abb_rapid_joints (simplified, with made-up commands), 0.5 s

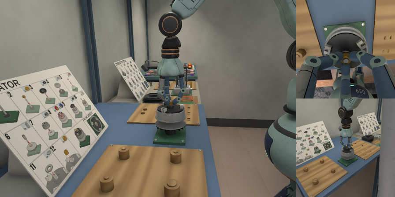R joints -20 14 118 -4 41 131, 386 138 130, 2 0 -100, -31 -95 -1, 13, tips 0 -14 146, 13 8 146, -13 7 146. Torso joints 287. Base. Camera 97 788 342, 48 -83 -27, -87 -49 -4
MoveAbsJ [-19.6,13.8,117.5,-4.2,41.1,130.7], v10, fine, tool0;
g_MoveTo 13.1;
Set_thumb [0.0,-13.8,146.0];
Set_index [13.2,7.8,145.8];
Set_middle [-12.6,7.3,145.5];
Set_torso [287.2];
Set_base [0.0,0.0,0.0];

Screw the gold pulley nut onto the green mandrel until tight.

MoveAbsJ [-19.7,13.7,117.4,-4.3,41.3,136.9], v10, fine, tool0;
g_MoveTo 0.0;
Set_thumb [0.0,-8.3,144.1];
Set_index [6.5,3.6,142.9];
Set_middle [-6.9,2.1,142.6];
